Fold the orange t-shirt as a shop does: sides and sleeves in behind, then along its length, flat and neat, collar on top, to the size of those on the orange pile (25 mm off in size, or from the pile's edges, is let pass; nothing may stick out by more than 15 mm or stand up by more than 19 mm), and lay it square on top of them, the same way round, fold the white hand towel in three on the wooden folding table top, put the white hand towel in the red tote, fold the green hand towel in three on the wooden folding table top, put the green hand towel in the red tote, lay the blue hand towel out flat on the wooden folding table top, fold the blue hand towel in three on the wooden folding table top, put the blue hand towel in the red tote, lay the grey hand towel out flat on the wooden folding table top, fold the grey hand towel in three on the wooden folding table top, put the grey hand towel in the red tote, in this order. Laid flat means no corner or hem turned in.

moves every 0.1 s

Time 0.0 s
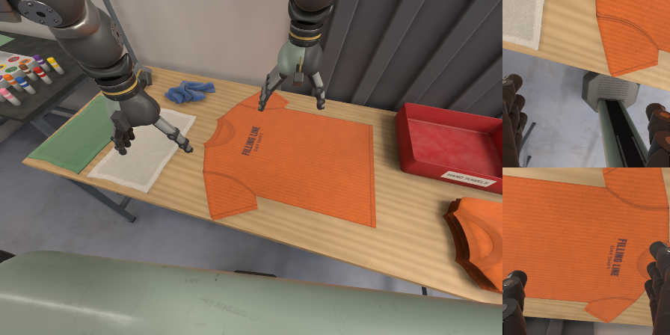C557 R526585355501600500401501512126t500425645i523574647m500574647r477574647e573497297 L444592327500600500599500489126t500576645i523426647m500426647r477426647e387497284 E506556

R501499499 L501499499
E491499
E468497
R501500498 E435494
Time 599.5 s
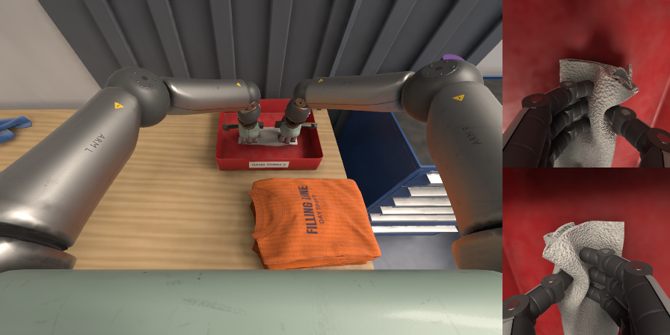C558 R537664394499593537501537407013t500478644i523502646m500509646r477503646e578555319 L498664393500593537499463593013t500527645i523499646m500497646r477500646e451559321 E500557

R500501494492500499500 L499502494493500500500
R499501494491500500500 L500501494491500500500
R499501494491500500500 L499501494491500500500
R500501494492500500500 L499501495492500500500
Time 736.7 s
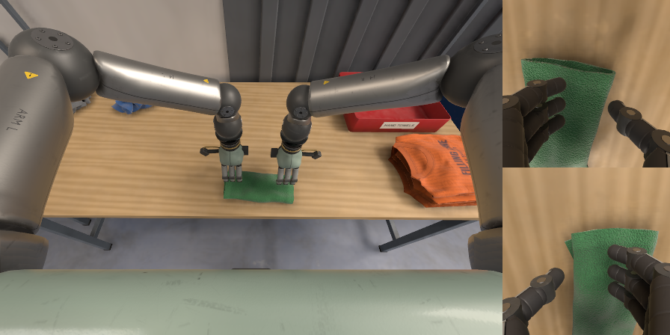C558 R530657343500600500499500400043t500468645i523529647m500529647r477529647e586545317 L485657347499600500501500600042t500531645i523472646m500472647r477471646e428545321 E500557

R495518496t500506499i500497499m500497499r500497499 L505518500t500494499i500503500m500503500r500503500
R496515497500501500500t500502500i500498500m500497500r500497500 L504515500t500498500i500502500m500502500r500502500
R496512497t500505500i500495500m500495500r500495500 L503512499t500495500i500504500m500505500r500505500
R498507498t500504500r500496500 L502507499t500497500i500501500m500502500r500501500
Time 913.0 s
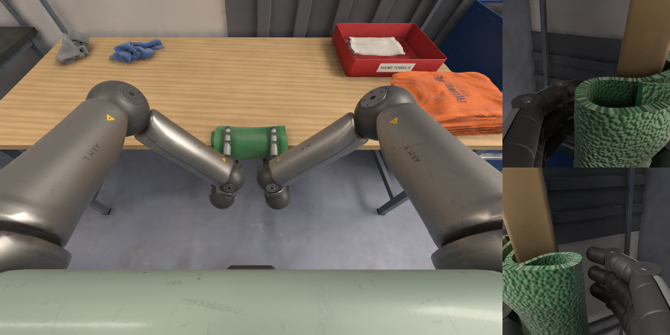C558 R520654366501531595500595469081t500411638i523509646m500509647r477510647e562567320 L480653367501532595500405532081t500589638i523491647m500491646r477491647e440565321 E500557

L500499495
L500500495
L500500495
L501500495
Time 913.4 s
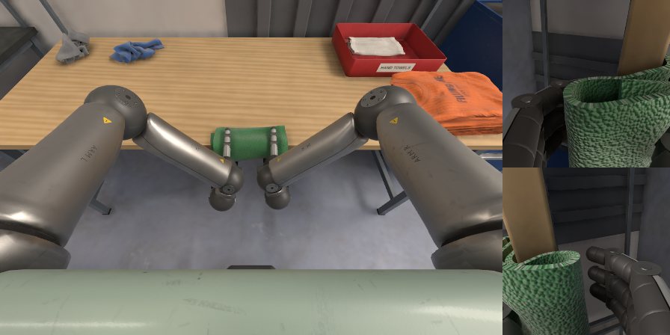C558 R520654366501531595500595469081t500411638i523509646m500509647r477510647e562567320 L480653365501532595500405532080t500589638i523491647m500491646r477491647e437567321 E500557

L501500496
L500500497
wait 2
L500499499
hold
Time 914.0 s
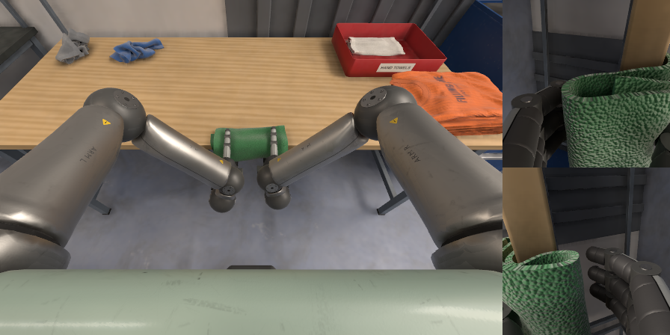C558 R520654366501531595500595469081t500411638i523509646m500509647r477510647e562567320 L480653365501532595500405532080t500589638i523491647m500491646r477491647e437568321 E500557

R500498499
R500497498 L500498499
R500495498 L500496500
R501493498 L500495500500500501500
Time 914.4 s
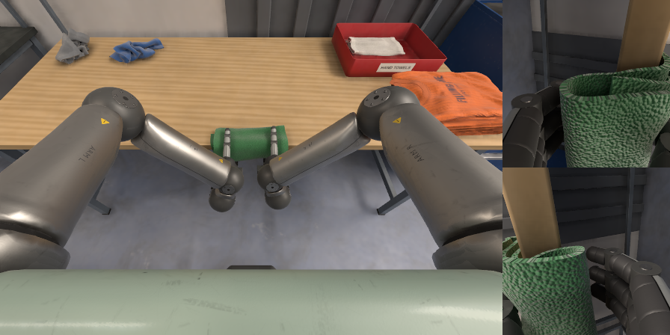C558 R520652366501532595500595468080t500412638i523509646m500509647r477510647e563567320 L480653365501532595500405532080t500589638i523491647m500491646r477491647e436567321 E500557

R500491498 L500495500
R500491498500499500500 L501495500
R500492497 L501495500
R500492496 L500495499
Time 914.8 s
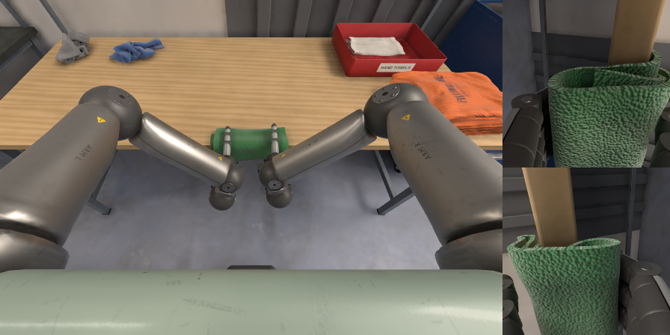C558 R520649365500532595500595468080t500412639i523509646m500509647r477510647e566565320 L480651365500532595501405532080t500588638i523491647m500491646r477491647e435567321 E500557

R500495494 L500496497
R500497493 L500496494
R500498492 L500497492
R500498491 L500498492
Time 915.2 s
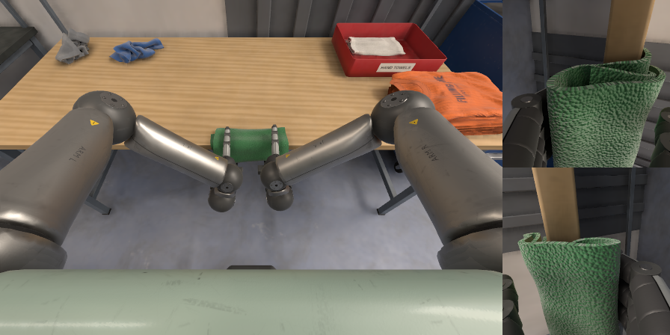C558 R520648362500532595500595468080t500412639i523509646m500509647r477510647e571568319 L480650363500532595501405532080t500588638i523491647m500491646r477491647e431569320 E500557

R500497491 L500497492
R500497491 L501497492
R500498492 L501497492
R499497493 L501496492
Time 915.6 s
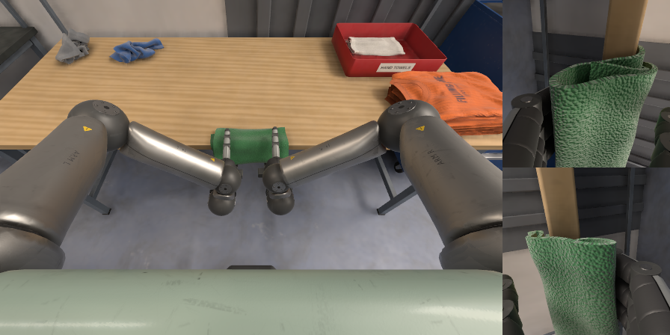C558 R520647359500532595500595468080t500412639i523509646m500509647r477510647e575572317 L480649360500532595501405532080t500588638i523491647m500491646r477491647e427573318 E500557

R500496493 L500495493
R500495494 L500495493
R500496493 L500495492
R500496493 L500495493
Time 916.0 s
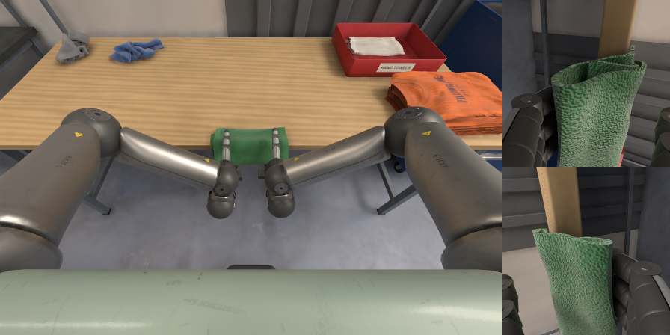C558 R520646357500532595500595468080t500412639i523509646m500509647r477510647e579575316 L480648358500532595501405532080t500588638i523491647m500491646r477491647e422576316 E500557

R500495493 L500494493
R500495493 L500494493e494499499
R500495493 L500493494e494497499
R500494494 L500493495501500500500
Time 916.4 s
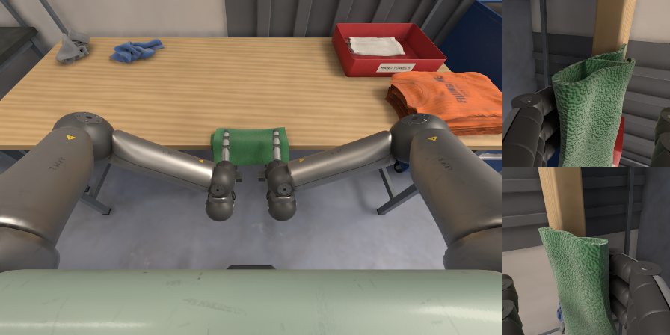C558 R520644354500532595500595468080t500412639i523509646m500509647r477510647e582577314 L480645355500532595501405532080t500588638i523491647m500491646r477491647e418577315 E500557

R500494494 L500493495
R500494495 L501492495
R500494495 L500493496
R500493496 L500493496
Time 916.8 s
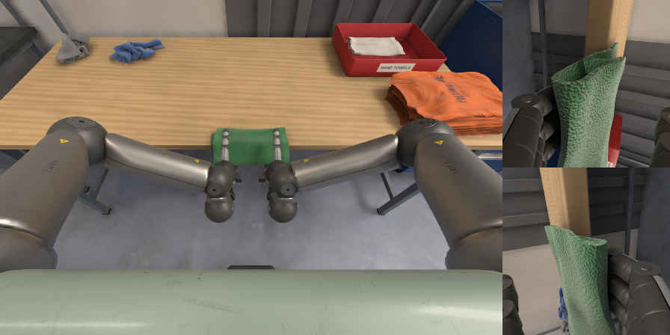C558 R520642353500532595500595468080t500412639i523509646m500509647r477510647e585579312 L480642354500532595501405532080t500588638i523491647m500491646r477491647e415579314 E500557

R500493497 L500492497
R500494497 L500491498
R499494497 L501492498
R500495498 L501495498
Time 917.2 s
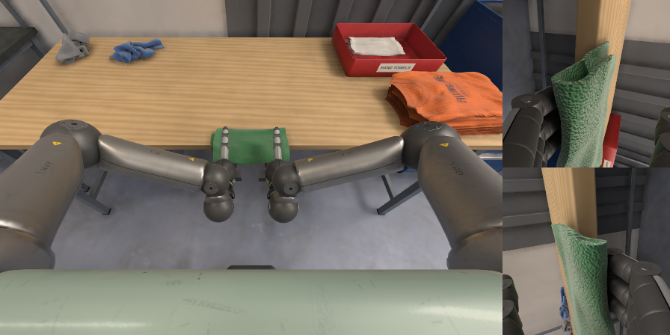C558 R520639352500532595500595468080t500412639i523509646m500509647r477510647e588580311 L480640353500531595501405531080t500588638i523491647m500491646r477491647e412579312 E500557

L500497499
R500498499 L500498499
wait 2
Lt500496502m500501500
Lt500499500m500503499
Lt500493504
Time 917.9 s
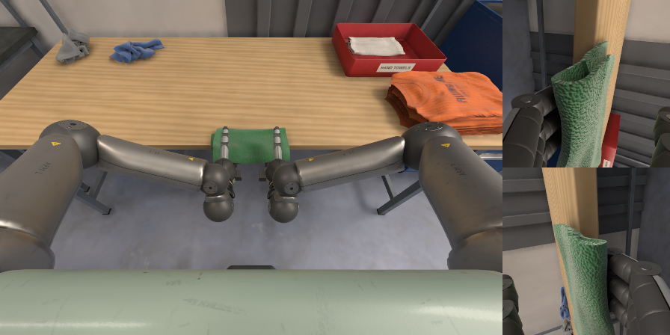C558 R520639352500532595500595468080t500412639i523509646m500509647r477510647e588580311 L480639353500531595501405531077t500586640i523491647m500492646r477491647e412579312 E500557

Lt500487507
Lt500485507
Lt500485506
Lt500485506
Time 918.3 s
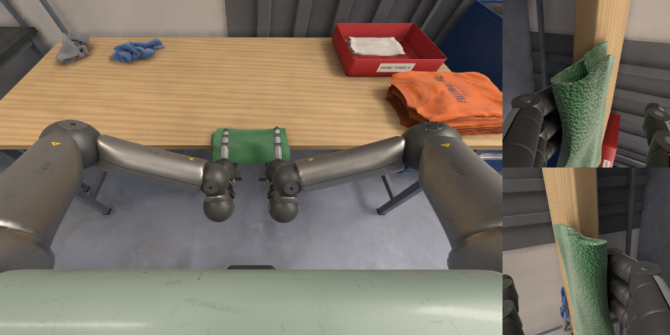C558 R520639352500532595500595468080t500412639i523509646m500509647r477510647e588580311 L480639353500531595501405531064t500575645i523491647m500493646r477491647e412579312 E500557

Lt500485505
Lt500484504
Lt500484503
Lt500484502
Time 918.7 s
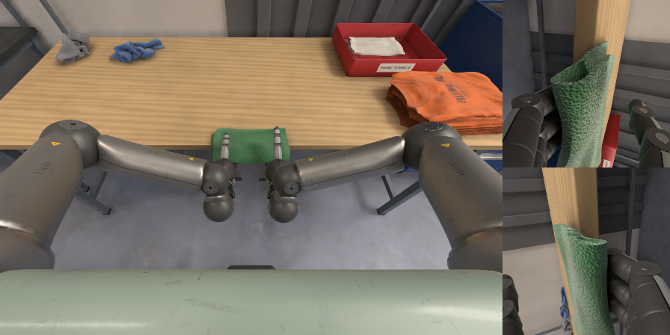C558 R520639352500532595500595468080t500412639i523509646m500509647r477510647e588580311 L480639353500531595501405531044t500555651i523491647m500493646r477491647e412579312 E500557

Lt500484502
Lt500484501
Rt500508504m500497499 Lt500484500
Rt500501500 Lt500484499
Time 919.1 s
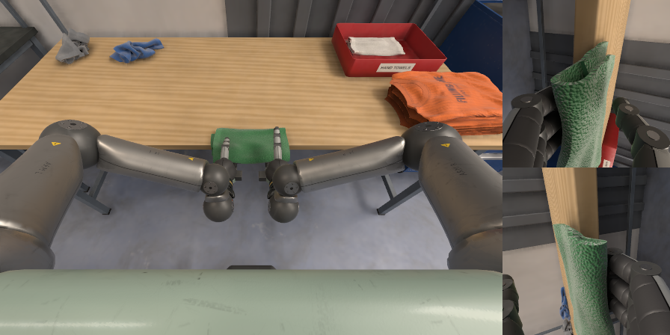C558 R520639352500532595500595468078t500414640i523509646m500509647r477510647e588580311 L480639353500531595501405531027t500537653i523491647m500493646r477491647e412579312 E500557

Rt500511506m500497499 Lt500484498
Rt500514506 Lt500484498
Rt500515507 Lt500486497
Rt500515506 Lt500489497
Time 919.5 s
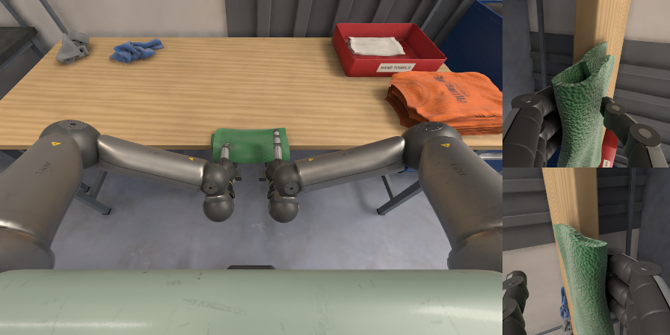C558 R520639352500532595500595468063t500426646i523509646m500507646r477510647e588580311 L480639353500531595501405531010t500520651i523491647m500493646r477491647e412579312 E500557

Rt500515505 Lt500492497
Rt500516504 Lt500493497
Rt500516504 Lt500493497
Rt500516503 Lt500493497
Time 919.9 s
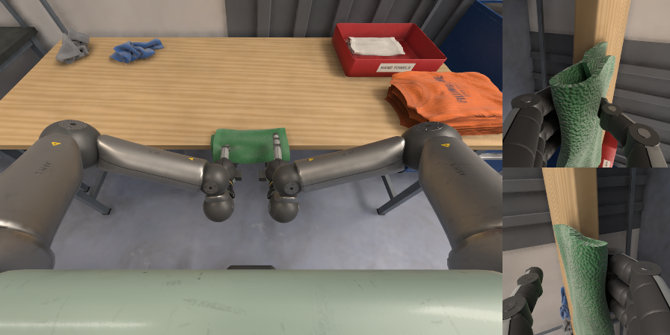C558 R520639352500532595500595468046t500443651i523509646m500506646r477510647e588580311 L480639353500531595501405531007t500516649i523491647m500492646r477491647e412579312 E500557

Rt500516502 Lt500493496
Rt500516501 Lt500493496
Rt500516500 Lt500492496
Rt500516500 Lt500491496
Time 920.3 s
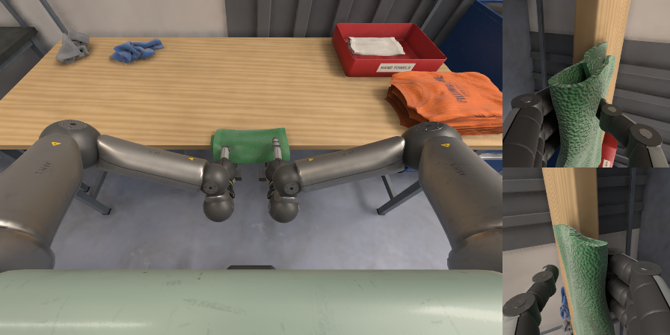C558 R520639352500532595500595468030t500459653i523509646m500506646r477510647e588580311 L480639353500531595501405531006t500515648i523491647m500491646r477491647e412579312 E500557

Rt500516499 Lt500491495
Rt500516498 Lt500491495
Rt500512498
Rt500509497
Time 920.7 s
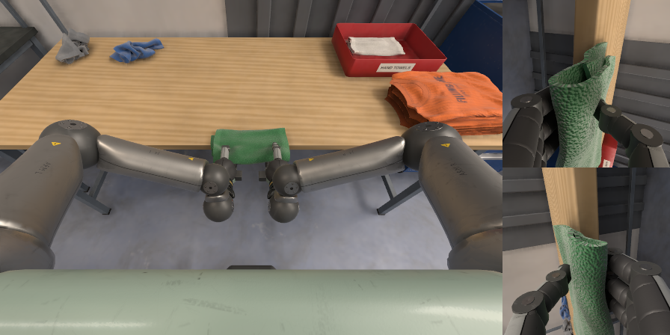C558 R520639352500532595500595468012t500477652i523509646m500506646r477510647e588580311 L480639353500531595501405531006t500513646i523490647m500489647r477490647e412579312 E500557

Rt500507497
Rt500507497
Rt500507497
Rt500508497
Rt500508496
hold
Rt500508496
Rt500508496
Rt500509496
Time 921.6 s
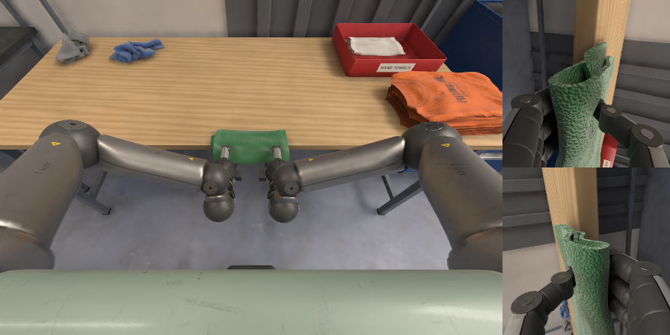C558 R520639352500532595500595468006t500486647i523510646m500510647r477510647e588580311 L480639353500531595501405531006t500513646i523490647m500489647r477490647e412579312 E500557

Rt500509495 Lt500492497
hold
hold
Rt500508496
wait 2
Rt500502499i500499500m500499500r500498500 Lt500498499i500502500m500501500r500502500
Ri500495500r500494499 Li500505500r500506500
hold
Rt500502499i500495500r500494500 Li500505500r500507499
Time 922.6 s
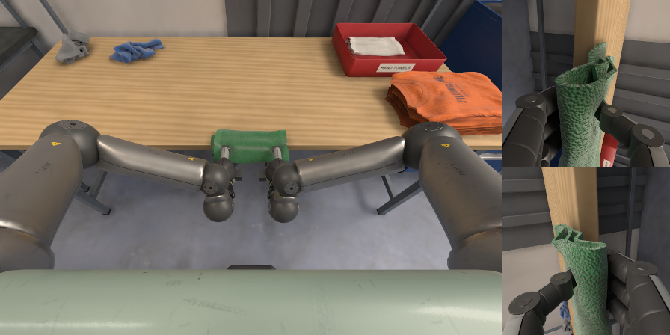C558 R520639352500532595500595468008t500487646i523507647m500512647r477507647e588580311 L480639353500531595501405531008t500514646i523494647m500488647r477494648e412579312 E500557

Ri500494500r500495500 Li500506500r500507499
Ri500494500r500494500 Li500503500r500503499
Rt500505498i500498499m500496499r500498499 Lt500492497i500503498m500504498r500504498
Rt500511496i500496498m500494498r500496498 Lt500486495i500505497m500507498r500506497
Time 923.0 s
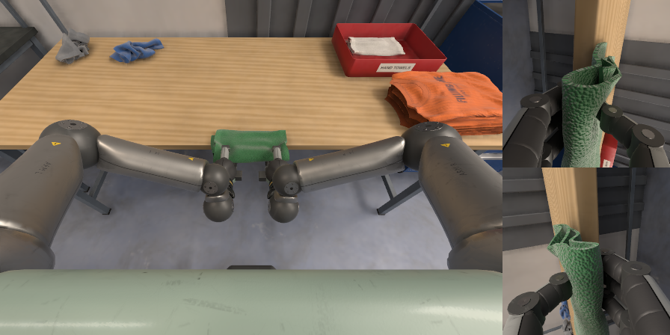C558 R520639352500532595500595468008t500486646i523504647m500511647r477504647e588580311 L480639353500531595501405531007t500514646i523496647m500489647r477496647e412579312 E500557

Rt500516493i500494496m500491497r500493496 Lt500483493i500506496m500509497r500508496
Rt500516493 Li500506497
hold
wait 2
R500494500498501500500 L500494500499500500500
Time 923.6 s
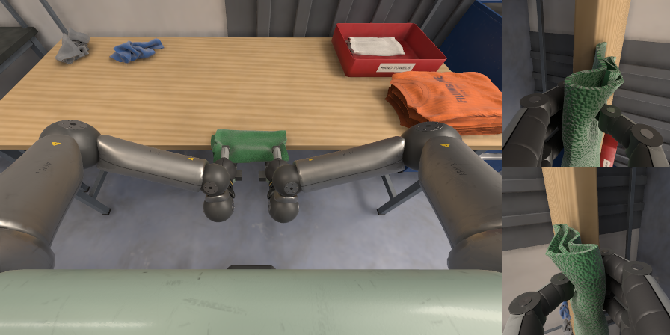C558 R520639352500532595500595468006t500487646i523502646m500511647r477504647e588580311 L480639353500531595501405531006t500512646i523498646m500489647r477496647e412579312 E500557

R500488501497501500500 L500488501497500499500
R500484502495500500500 L500484502495500499500
R500483503494500500500 L500482503494500499500
R499481505493500500500 L500481505493500500500
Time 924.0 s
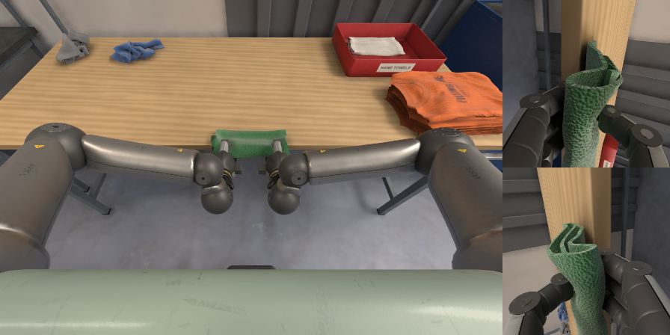C558 R520633353501539592500592461006t500488645i523502646m500511647r477504647e595582307 L480633354501538592500408538006t500512646i523498646m500489647r477496647e406579310 E500557

R499481506492500501500 L501481506492500500500
R500481507492500501500 L501481507492500499500
R499482508492500500500 L502481508492500499500
R499483509492500500500e498548464 L502481509492501500500e501553461
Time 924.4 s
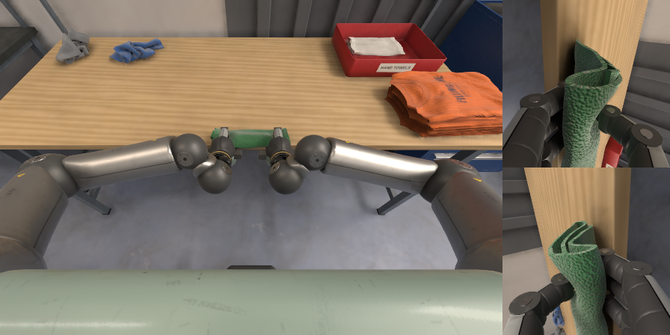C558 R520626357501550587499587450006t500488645i523502646m500511647r477504647e601596295 L480626358500550587500413550006t500512646i523498646m500488647r477496647e399594298 E500557

R499483509493500500500e486550463 L501482509493501500500e516557459
R500481510493500500500e469552463 L500481511494500500500e534558460
R501482512493500500500e451549466 L499481513493499500500e554553464
R502484513493500500500m500491496 L498482513492499500500
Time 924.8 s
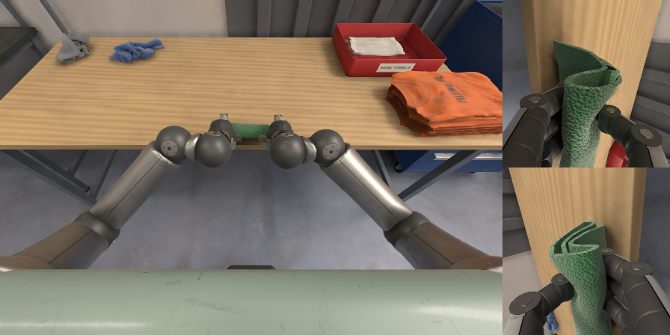C558 R520620362500561580499580439006t500488645i523503646m500511648r477504647e586620278 L481620363501561580500420561006t500512646i523498646m500488647r477496647e414620279 E500557

R502486514492500500500 L498485513492500501500
R502487512493500500500 L498487513494500501500
R501490510495500499500 L498489511496499500500
R501492506497501499500 L499492506497499500500
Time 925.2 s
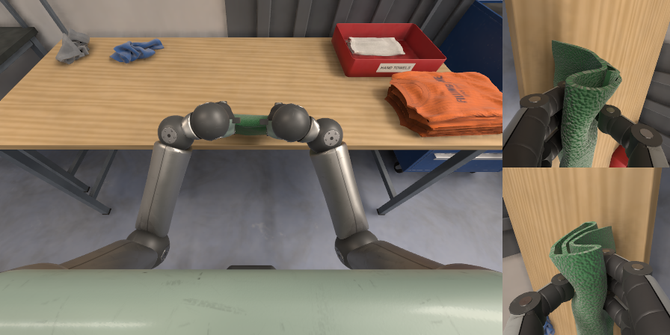C558 R520615367500569572499572431006t500488645i523503646m500512647r477504647e561628273 L480615368501569572500428569006t500512645i523498646m500488648r477496647e440627274 E500557

R501496502
hold
L499499499
hold
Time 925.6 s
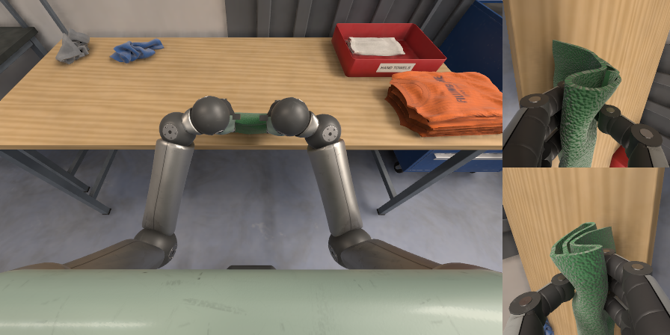C558 R520614368501570571499571430006t500489645i523503646m500512647r477504647e559627274 L480614369501570571500429570006t500512645i523498646m500488648r477496647e442627274 E500557

hold
R501497499 L499497499
R501492499e502493501 L500492499e499493502
R501485499e503485501 L500485499e498485502
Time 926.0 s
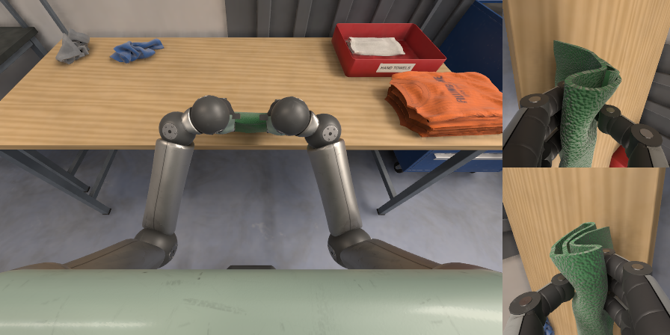C558 R520614368501570571499571430006t500489645i523503646m500512647r477504647e559627274 L480614369501570571500429570006t500512645i523498646m500488648r477496647e443627274 E500557

R501479499e502480501 L499478499e499479501
R500474498e497478501 L499474498e504478501
R500473498e496478501 L499473498e505478502
R501476499e500479501 L499476499e501478502
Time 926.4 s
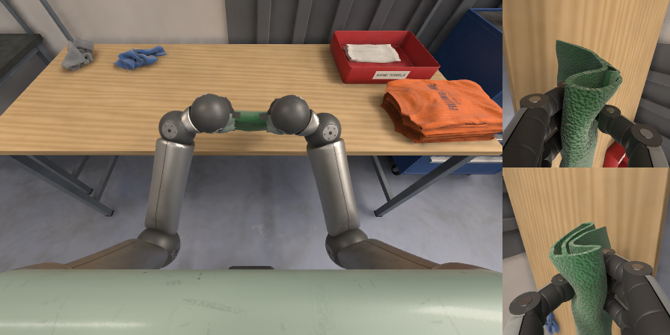C558 R520612368501570571499571430006t500489645i523503646m500512647r477504647e557627274 L480612369501570572500428570006t500512645i523498646m500488648r477496647e445627275 E500557

R501479499e503479501 L500479499e497479502
R501479499e504479501 L500479499e497479502
R501479499e503479501 L499479499e497479501
R501478499e502479501 L499478499e498479501
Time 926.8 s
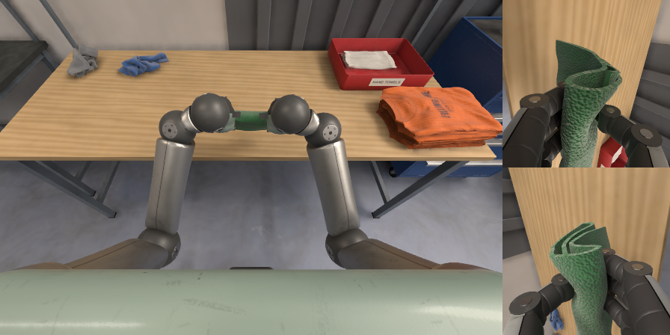C558 R520613368501570571499571430006t500489645i523503646m500512647r477504647e557627274 L480612369501570572500428570006t500512645i523498646m500488648r477496647e445627275 E500557

R501478499e502479501 L499478499e498479501
R501480499e504479501 L499480499e497479501
R501480499e504479501 L499480499e497479501
R501481499e506479501 L499481499e494479501
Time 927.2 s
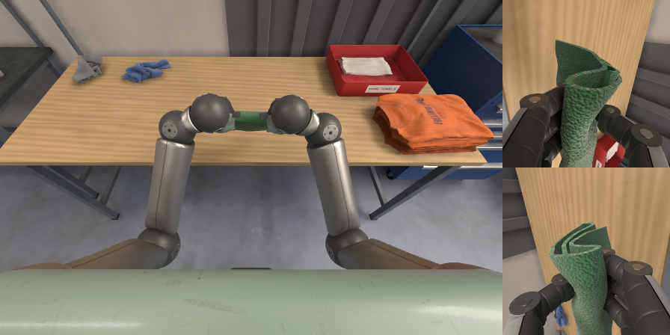C558 R520613368501570572499572430006t500489645i523503646m500512647r477504647e557627274 L480613369501570572500428570006t500512645i523498646m500488648r477496647e445627275 E500557

R501486499e510481500 L499486498e490481501
hold
hold
hold
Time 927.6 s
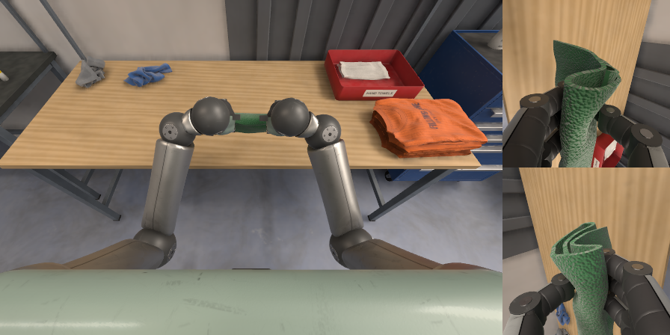C558 R520614368501570572499572430006t500489645i523503646m500512647r477504647e560627274 L480614369501570572500428570006t500512645i523498646m500488648r477496647e442627274 E500557

hold
hold
hold
hold
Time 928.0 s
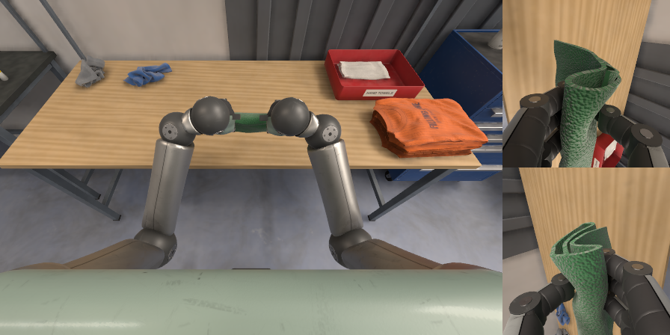C558 R520614368500570572499572430006t500489645i523503646m500512647r477504647e559627274 L480614369501570572500428570006t500512645i523498646m500488648r477496647e442627274 E500557

hold
hold
hold
hold
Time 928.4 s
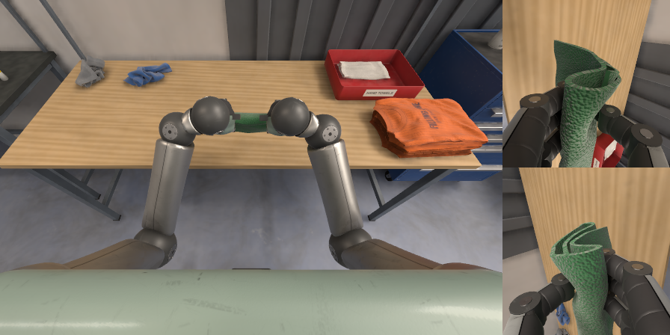C558 R520614368500570572499572430006t500489645i523503646m500512647r477504647e559627274 L480614369501570572500428570006t500512645i523498646m500488648r477496647e442627274 E500557

hold
hold
hold
hold
R500499499502500500500 L500499499502500500500
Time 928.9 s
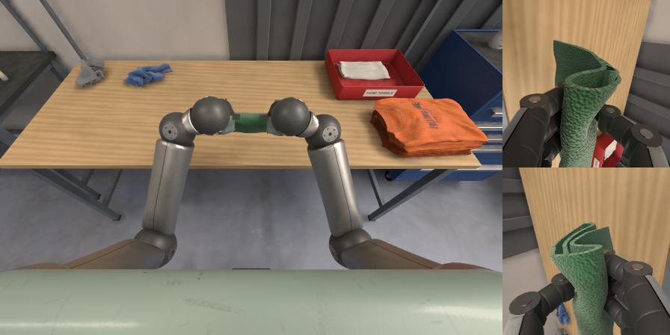C558 R520614368500570572499572430006t500489645i523503646m500512647r477504647e559627274 L480614369501570572500428570006t500512645i523498646m500488648r477496647e442627274 E500557

R500499499505500500500 L500499500505500500500
R500499500508500500500 L501499501508500500500
R500501500509500500500 L501501500509500500500
R498501500510500500500 L503501499509501500500
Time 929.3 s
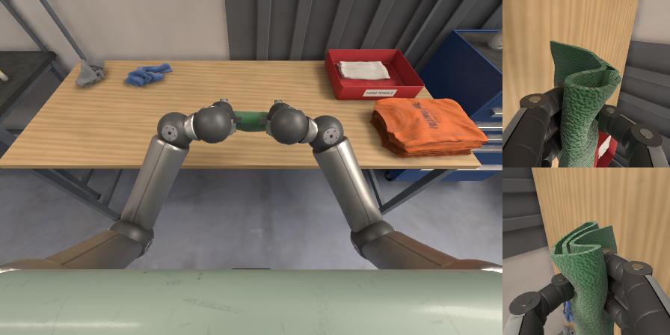C558 R520614368501564577499577436006t500488645i523503646m500511647r477504647e576623278 L480614370500564577500423564006t500512645i523498646m500488647r477496647e425623280 E500557

R498502500509499500500 L503503498509501499500
R497502499509499500500 L504503498509501499500
R499503498509499500500 L500505499508501499500
R499503499508499500500 L501505498508501499500
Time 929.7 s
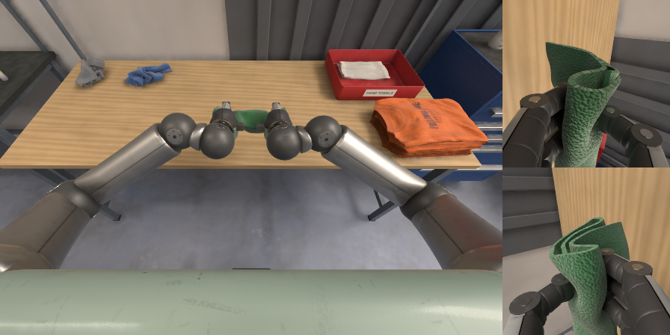C558 R518615369501550586500586450005t500488645i523502646m500511647r477503646e598601293 L482615370501551586500414551006t500512646i523498646m500488647r477497647e401600294 E500557

R502505500507500501500 L498506499507500500500
R501504499508500501500 L498505499507500500500
R503503500508500500500 L497505499507500500500
R502504500508500500500 L498504499508500500500
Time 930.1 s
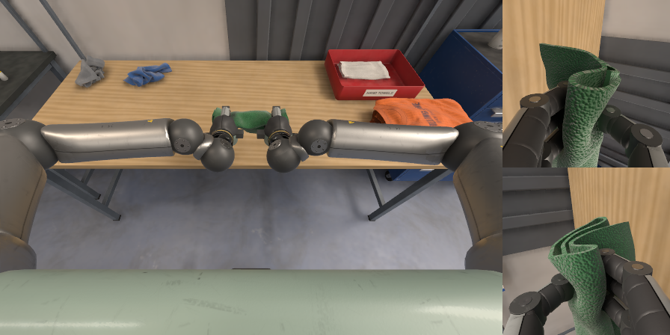C558 R519617369500539592499592461005t500488645i523502646m500511647r477503646e602571307 L482617370501540592500408540006t500512646i523498646m500488647r477497647e397570308 E500557

R503504500508500500500 L497504500508500500500
R503502500507500499500 L497502501507500500500
R502501500505500499500 L497502500505500501500
R501501500503500500500 L498501499503499501500
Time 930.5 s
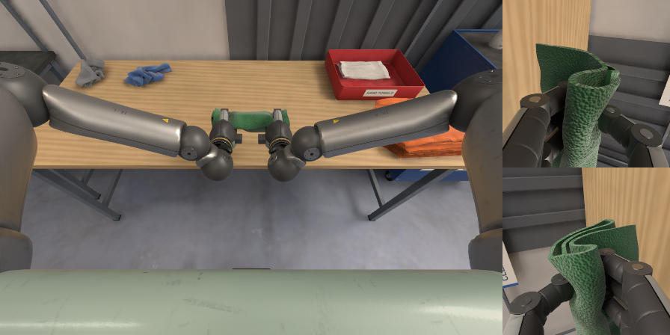C558 R520618369500530595500595470005t500488645i523502646m500511647r477503646e594554314 L481618371501530595500405530006t500512646i523498646m500488647r477497647e406552315 E500557

R500500499
hold
hold
hold
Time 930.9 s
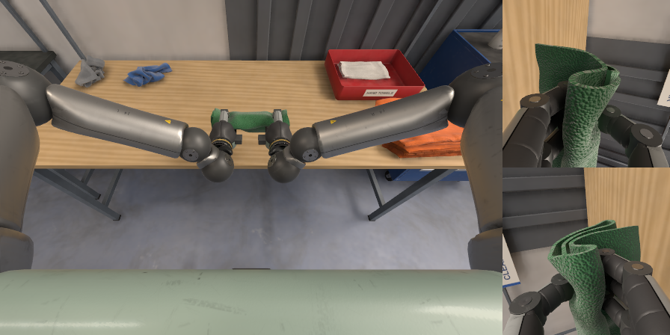C558 R520618370500528596500596472006t500488645i523502646m500511647r477503646e593553315 L480618371500528596500404528006t500512646i523498646m500489647r477497647e407552316 E500557

hold
hold
L500499499 B501499500
B504495500
B508490500
